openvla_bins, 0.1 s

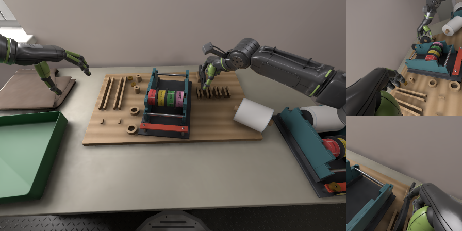R 124 -145 674, -31 59 74, -3 -79 61, 45, tips 15 6 125, 15 88 125, 6 45 63, -10 41 57, -22 41 51. L -303 -104 496, 19 56 81, -69 66 -30, 84, tips 15 3 124, 21 -96 125, 4 -97 125, -13 -96 121, -27 -95 107. Base. Head 0 52. Camera 546, 0 -62 -79

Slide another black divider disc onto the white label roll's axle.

136 124 113 131 131 132 81 128 128 128 128 128 128 128 128 128 128 129 127 128 129 128 128 128 128 128 128 128 224 128 128 128 128 128 128 128 128 128 128 128 128 128 128 128 128 128 128 128 128
